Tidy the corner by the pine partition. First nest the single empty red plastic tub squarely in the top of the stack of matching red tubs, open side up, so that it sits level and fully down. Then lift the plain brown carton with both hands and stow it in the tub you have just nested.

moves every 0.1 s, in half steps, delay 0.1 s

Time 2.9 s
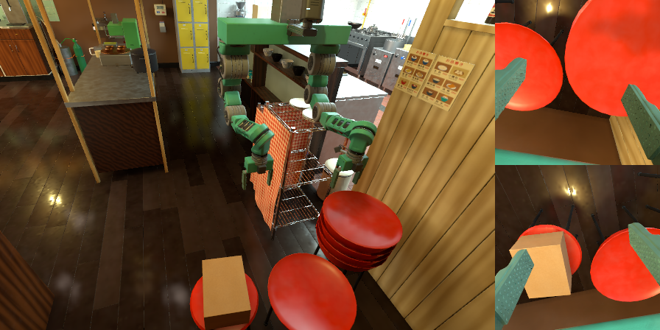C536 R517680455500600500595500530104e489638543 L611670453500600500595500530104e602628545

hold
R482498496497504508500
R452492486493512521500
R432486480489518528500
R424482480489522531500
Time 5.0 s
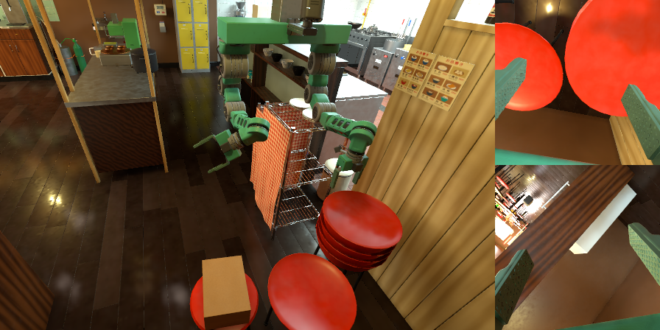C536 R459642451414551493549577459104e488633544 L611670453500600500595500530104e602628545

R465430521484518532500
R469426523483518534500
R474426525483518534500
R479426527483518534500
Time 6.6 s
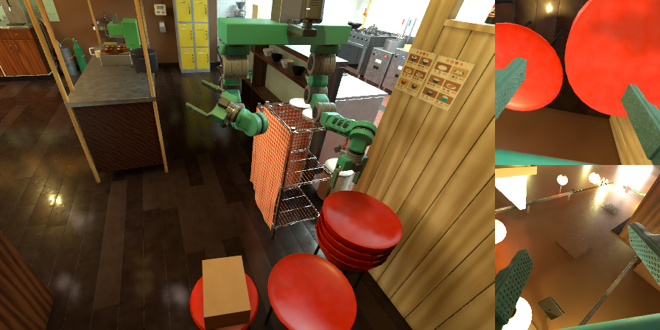C536 R453584476411468531456547423104e488635543 L611670453500600500595500530104e602628545

R535440538484514535500
R540444537484512535500
R545448537484512535500
R548452537484512535500
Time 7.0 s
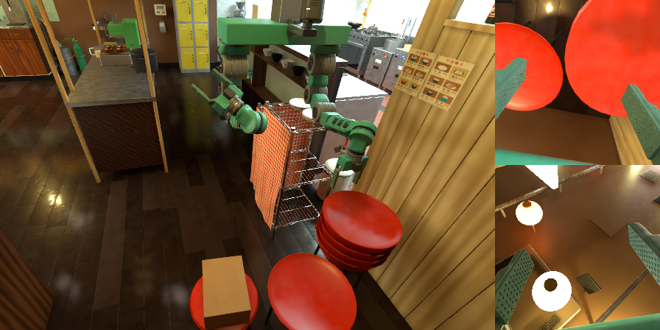C536 R461572483424452543441526424104e488635542 L611670453500600500595500530104e602628545

R549454535487514535500
R554458534487514535500
R541470524490510527500e501496499
R521486513494504514500
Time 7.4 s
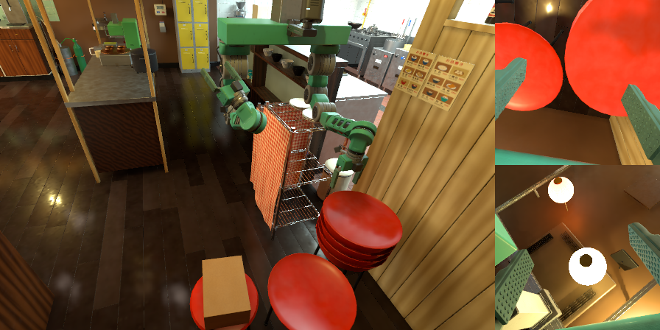C536 R471563490441440554431503428104e488636542 L611670453500600500595500530104e602628545

hold
hold
hold
B500499499
B497492490
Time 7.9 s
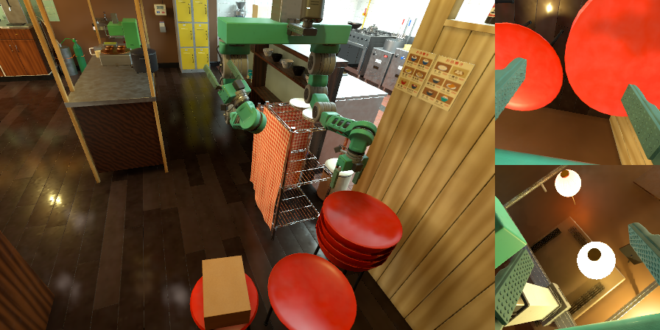C536 R472562491444439555430500428104e488635542 L611670453500600500595500530104e602627545

B492481476
B485468459
B479457445
B475449435
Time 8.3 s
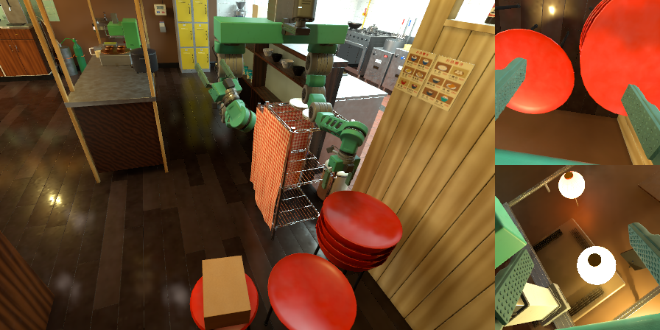C536 R461562496447439559426500433104e479635546 L597670450500600500597500524104e593627542

B473444429
B473443427
B473445430
B476450436
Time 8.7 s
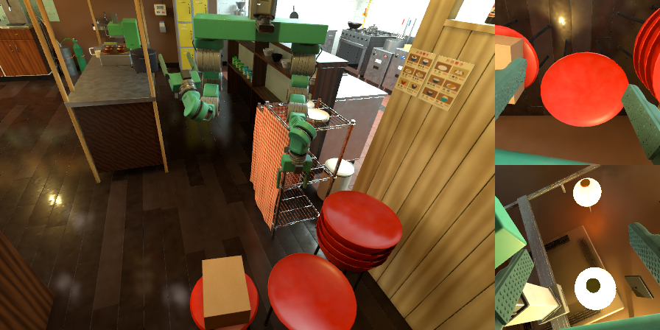C536 R422562519460439568414500449104e451635564 L546670446500600500600500504104e561627537

B480457445
B485469459
B491481475
B497492489
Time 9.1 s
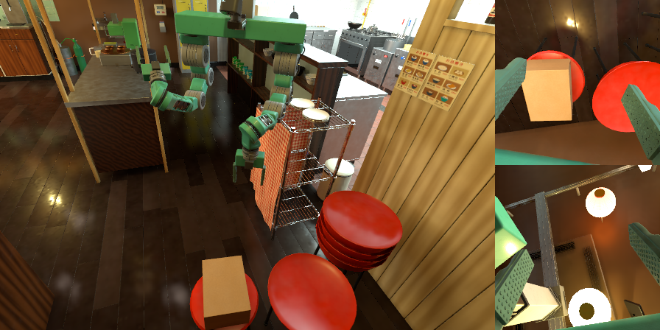C536 R394562543472438574407499464104e430635582 L505670451500600500599500488104e535627538

B500490488
B501479476
B501463458
B500450444
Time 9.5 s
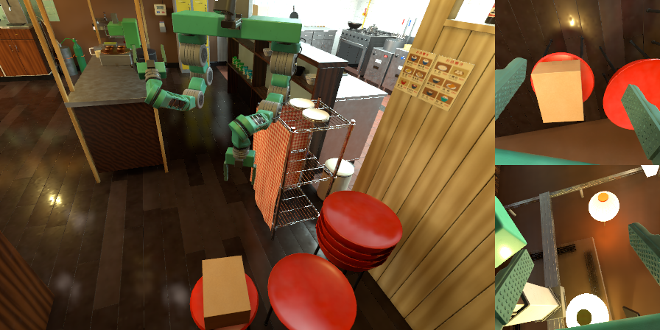C536 R389562548475439575405500468104e425635586 L495670451500600500599500483104e528627537

B499442434
B498437428
B498437427
B499439430
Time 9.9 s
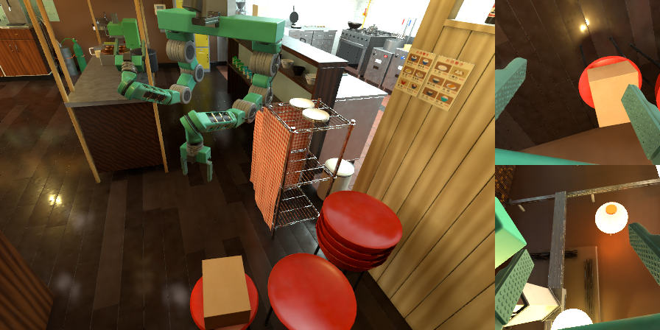C536 R360562572489439578401500486104e403635602 L446670457500600500594500466104e495627535

B499445437
B499455449
B500467462
B500482478
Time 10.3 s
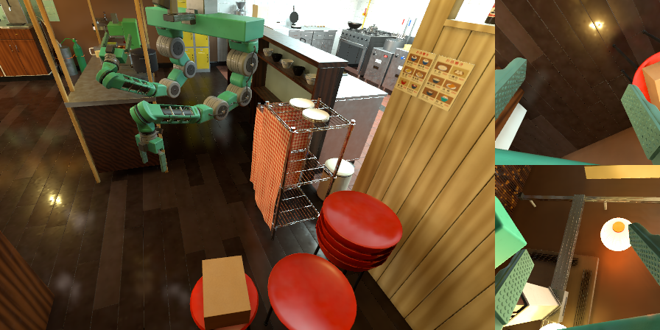C536 R335562601504439579400499505104e384635622 L399670472500600500586500449104e463627539

hold
hold
hold
hold
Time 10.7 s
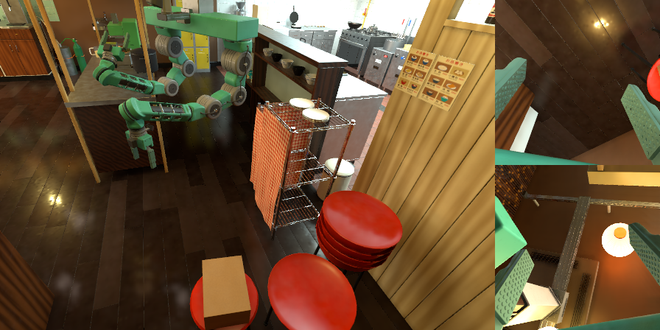C536 R332562607507439579400500509104e381635627 L391670476500600500584500446104e456627541

hold
hold
hold
R500502500 L500502500
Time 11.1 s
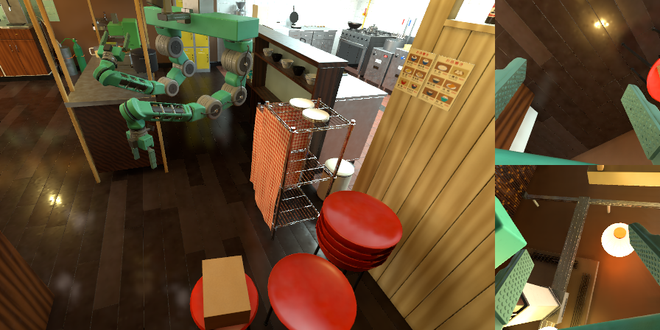C536 R332562607507439579400500508104e381635627 L391670476500600500584500446104e457627541

R500508500e500508500 L500508500e500508500
R500516500e500516500 L500516500e500516500
R500526500e500526500 L500526500e500526500
R500534500e500534500 L500534500e500536500
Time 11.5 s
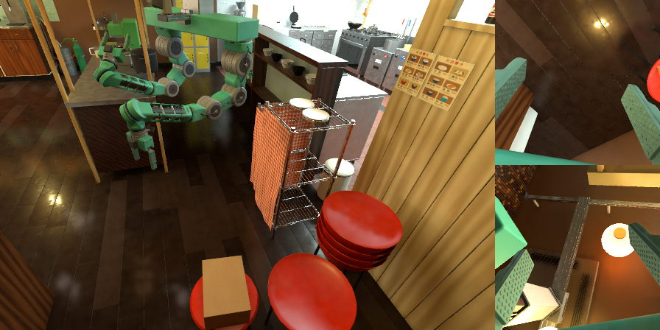C536 R332564607507439579400500508104e381637627 L391672476500600500584500446104e456629541

R500542500e500542500 L500544500e500542500
R500550500e501546501 L500552500e501546501
R500552500e501548501 L500552500e501548501
R500554500e501550501 L500554500e501550501
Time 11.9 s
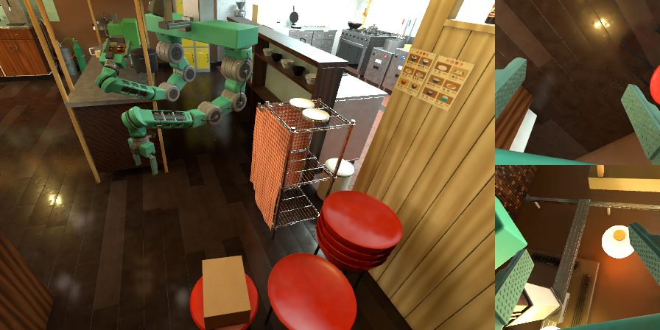C536 R332572607507439579400500508104e382645627 L391680476500600500584500446104e456637541

R500548500e500548500 L500548500e500550500
R500548500e500548500 L500548500e500548500
R500548500e500548500 L500546500e500548500
R500548500e500548500 L500548500e500548500
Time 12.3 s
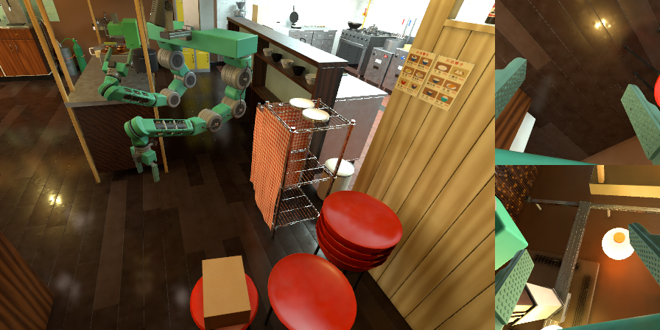C536 R332582607507439579400500508104e382655627 L391691476500600500584500446104e456647541

R500546500e500548500 L500548500e500548500
R500548500e500548500 L500548500e500548500
R500548500e500548500 L500546500e500548500
R500550500e500548500 L500548500e500548500
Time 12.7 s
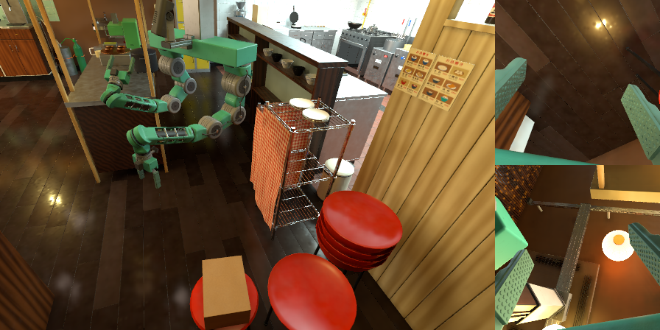C536 R332592607507439579400500508104e382665627 L391700476500600500584500446104e457657541

R500544500e500546500 L500546500e500546500
R500544500e500546500 L500544500e500544500
R500546500e500546500 L500546500e500546500
R500548500e500546500 L500546500e500546500
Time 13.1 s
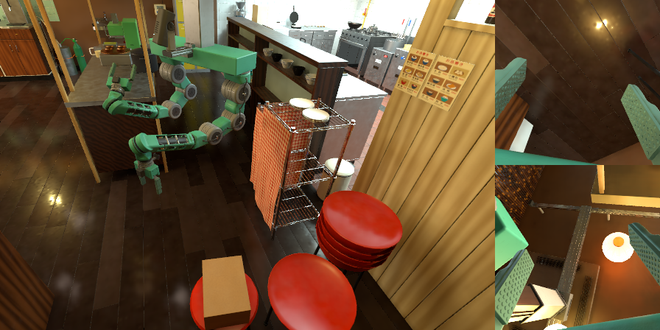C536 R332602607507439579400500508104e382674627 L391710476500600500584500446104e457666541

R500546500e500546500 L500546500e500546500
R500544500e500546500 L500544500e500546500
R500542500e500544500 L500544500e500546500
R500544500e500544500 L500544500e500544500
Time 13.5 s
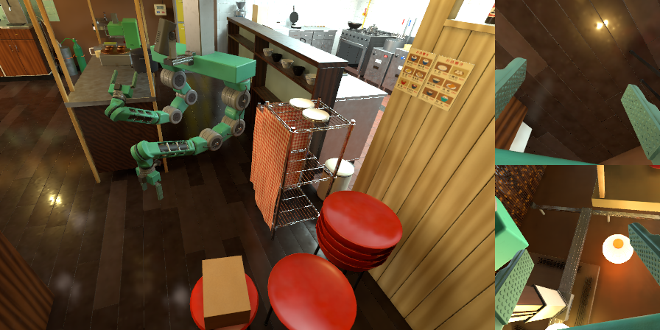C536 R332611607507439579400500508104e382684627 L391719476500600500584500446104e457676541

R500544500e500544500 L500542500e500542500
R500544500e500544500 L500544500e500544500
R500542500e500544500 L500544500e500544500
R500542500e500544500 L500544500e500544500
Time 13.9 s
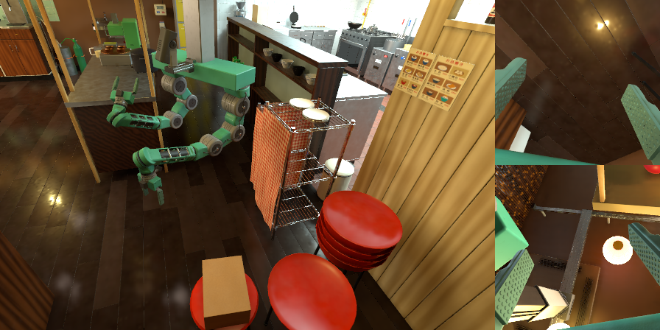C536 R332620607507439579400500508104e382693627 L391728476500600500584500446104e457684541

R500538500e499542499 L500538500e500540500
R500532500e499538499 L500532500e499538499
R500522500e499528499 L500520500e499528499
R500512500e499516499 L500512500e500516500
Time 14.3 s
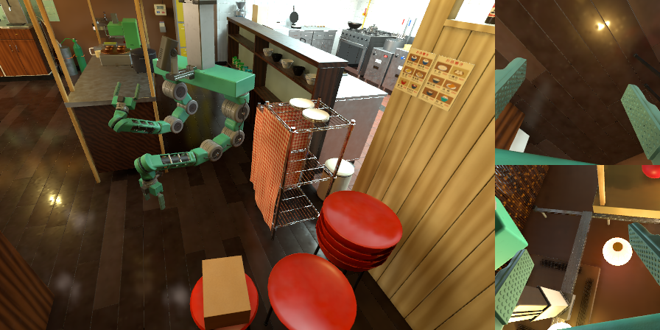C536 R332628607507439579400500508104e381701627 L391736476500600500584500446104e457693541

R500504500
hold
hold
R482512510494500486500 L535508485497500494460
